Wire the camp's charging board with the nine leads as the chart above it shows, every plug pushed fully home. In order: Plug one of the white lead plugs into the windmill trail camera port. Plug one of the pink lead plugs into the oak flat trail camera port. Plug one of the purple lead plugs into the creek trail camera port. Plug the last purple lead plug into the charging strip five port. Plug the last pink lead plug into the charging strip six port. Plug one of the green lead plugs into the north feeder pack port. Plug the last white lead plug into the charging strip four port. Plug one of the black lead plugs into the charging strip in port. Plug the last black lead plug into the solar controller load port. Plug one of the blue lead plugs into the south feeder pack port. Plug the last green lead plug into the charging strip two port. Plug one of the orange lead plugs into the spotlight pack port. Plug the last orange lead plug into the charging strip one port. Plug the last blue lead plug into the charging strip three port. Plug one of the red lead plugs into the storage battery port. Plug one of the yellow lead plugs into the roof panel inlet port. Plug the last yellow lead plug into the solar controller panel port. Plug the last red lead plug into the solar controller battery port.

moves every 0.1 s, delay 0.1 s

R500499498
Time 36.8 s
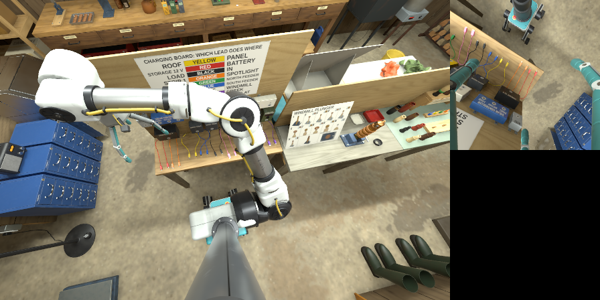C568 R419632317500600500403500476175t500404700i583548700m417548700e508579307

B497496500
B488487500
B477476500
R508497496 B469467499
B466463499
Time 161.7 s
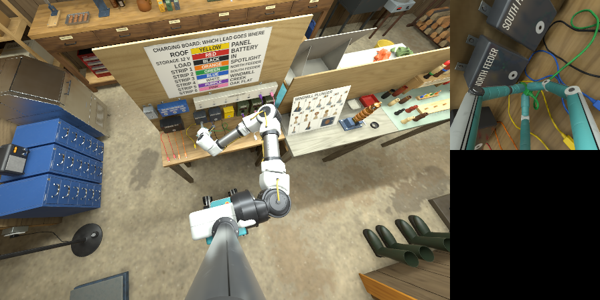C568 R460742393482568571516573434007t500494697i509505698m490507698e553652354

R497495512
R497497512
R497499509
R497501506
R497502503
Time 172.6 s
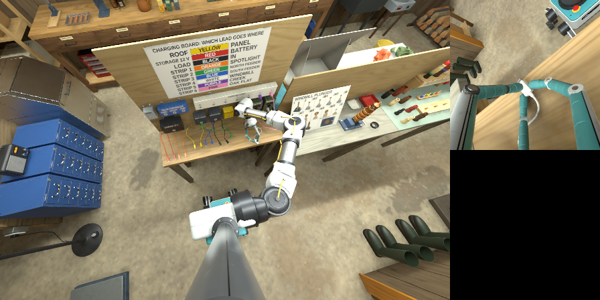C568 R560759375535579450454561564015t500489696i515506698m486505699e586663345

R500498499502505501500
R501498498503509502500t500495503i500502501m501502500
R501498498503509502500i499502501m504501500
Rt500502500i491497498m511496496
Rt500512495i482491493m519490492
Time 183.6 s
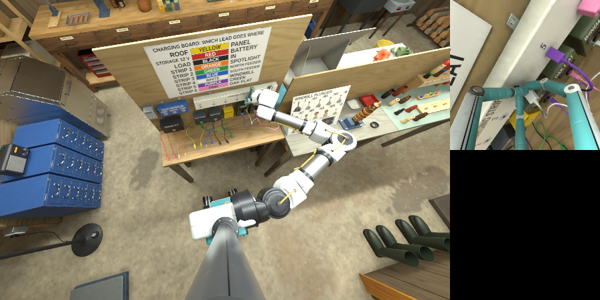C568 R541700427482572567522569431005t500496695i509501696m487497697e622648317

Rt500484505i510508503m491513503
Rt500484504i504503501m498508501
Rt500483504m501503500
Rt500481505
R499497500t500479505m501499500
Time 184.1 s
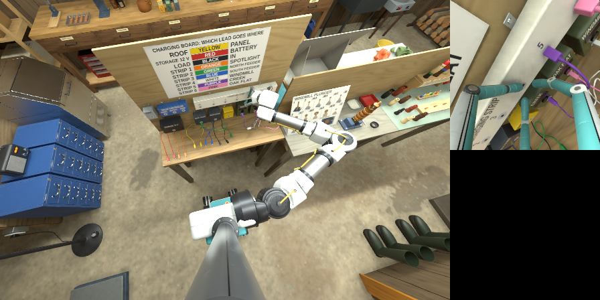C568 R541700426482573566522569431024t500489697i519511700m481511700e622648317

R500496498t500478505
Rt500477505m501500500
Rt500477505
Rt500478504
Rt500478504
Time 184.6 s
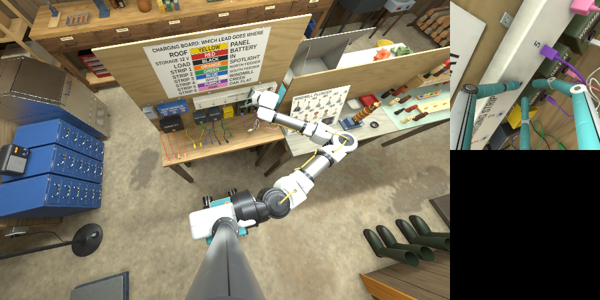C568 R542701425482573566522568430028t500482699i519511700m482511700e622649316

Rt500477504
hold
R498495502t500489503i498498500m502499500
R499493498t500501500i494496498m506496498
R500491493501501501500t500508498i487492496m513492496
R503489482498506506500t500498501i499500500m500499500
R507487471494512512500t500497501i504502502m496502502
R510484462489521521500i507504502
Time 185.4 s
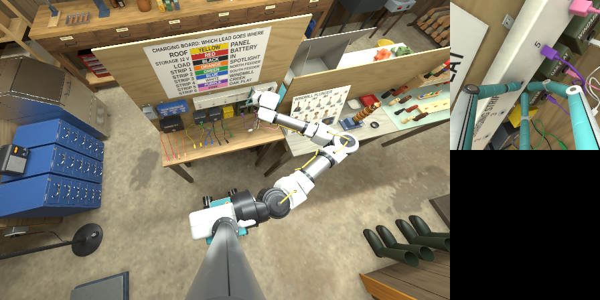C568 R542699422482573566519569430011t500486698i509505697m491505697e623649314

R512482457484530529500t500499500
R513483455479539535500m499501500
R513485455475545539500
R513489456473550540500
R513494457471552539500
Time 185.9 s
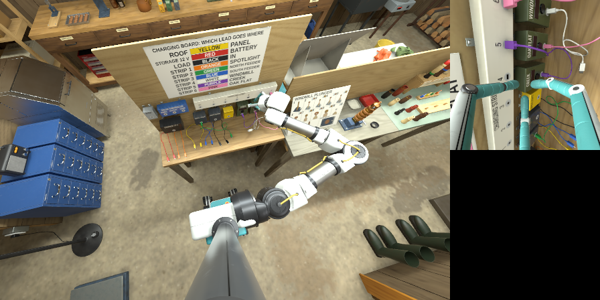C568 R547693406479578558463549421025t500481700i516509699m484509700e630649304

R513500458469554536500
R512506459467555534500
R512512461466556531500
R511517464466557528500
R511523467466558525500
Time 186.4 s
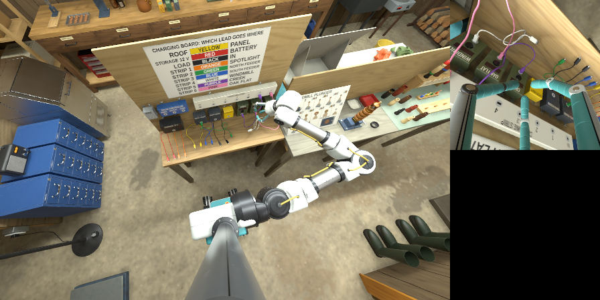C568 R552696388473588539405482474025t500481700i516509699m483509700e634650294

R511528470466559522500
R510533473466560520500
R510536477466561517500
R509539481466562515500
R508542484466562512500
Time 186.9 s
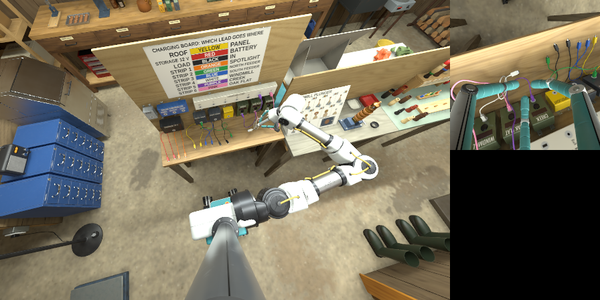C568 R557708376470593520430464562025t500481700i516509699m483509700e636652291

R507544488466563510500
R506545491467563507500
R506546495467563505500
R505546498467563503500
R504547503467563500500
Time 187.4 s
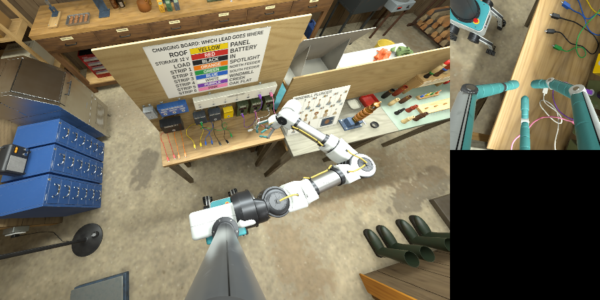C568 R559727371468595502509501600025t500481700i516509699m483509700e634653294

R502546508468562498500
R500543514470557496500
R498538520474550496500
R496529525480539496500e479495539
R494521529486528496500e476487540
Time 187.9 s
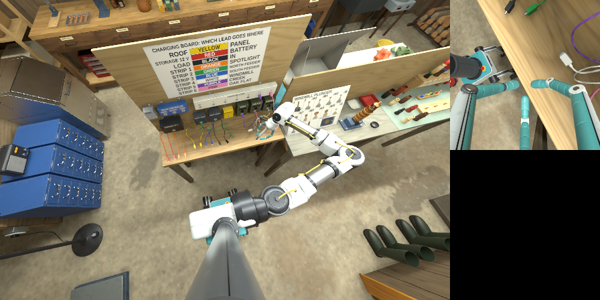C568 R560745375466593488575535556025t500481700i516509699m483509700e628656307

R493511533493516497500e476489536
R492505534497508498500e477495532
R491503534e477500530
R491502533e477501528
R491501531e478501525
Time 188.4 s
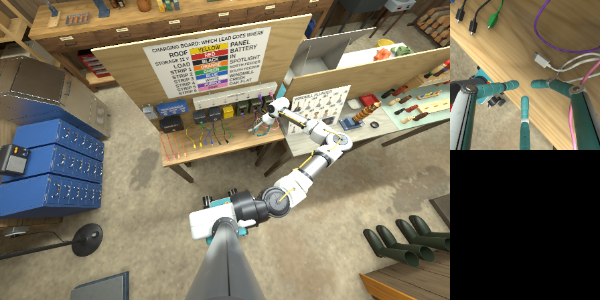C568 R558749387466593485585537537025t500481700i516509699m483509700e620653318

R492500528
R493499521
R495499514
R497499508
hold
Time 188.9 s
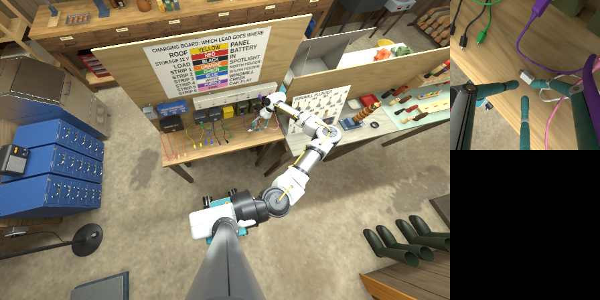C568 R555750398466593485585537537025t500481700i516509699m483509700e612654326

hold
hold
hold
R499498498500501499500
R500498498500502498500
R500498497500504497500
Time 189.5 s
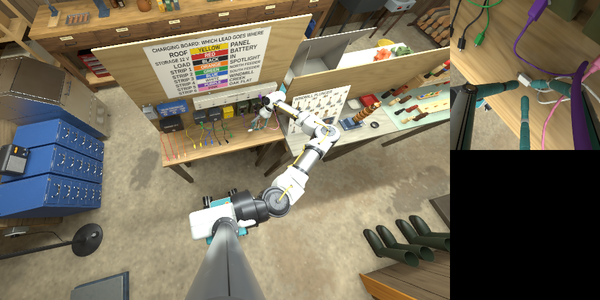C568 R555750398466593486586537536025t500481700i516509699m483509700e612654327

R501498496500505497500
R500499495500505497500
R500499495500504498500
R499500495500503500500
R498501495
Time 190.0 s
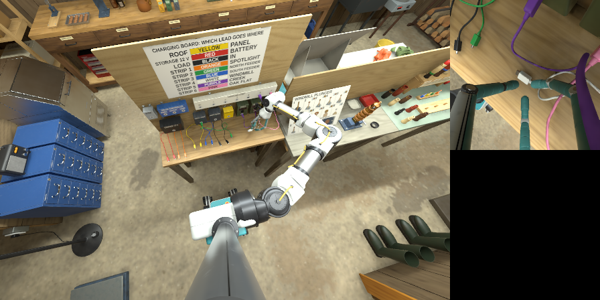C568 R555750397469594487589534531025t500481700i516509699m483509700e613653326

R497501496501501502500
R497501497
R498500497500500502500
R499499498500500501500
hold
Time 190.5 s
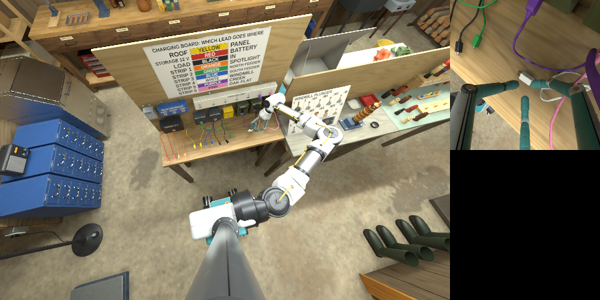C568 R555751397466593488588536530025t500481700i516509699m483509700e614654325

hold
R491507501500501501500
R484515503500501503500
R484519503
R490518501
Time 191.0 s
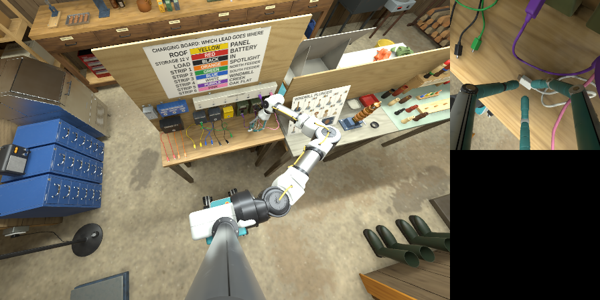C568 R552754398465593488588537530025t500481700i516509699m483509700e613655326

R495513499
hold
R499503499
hold
hold
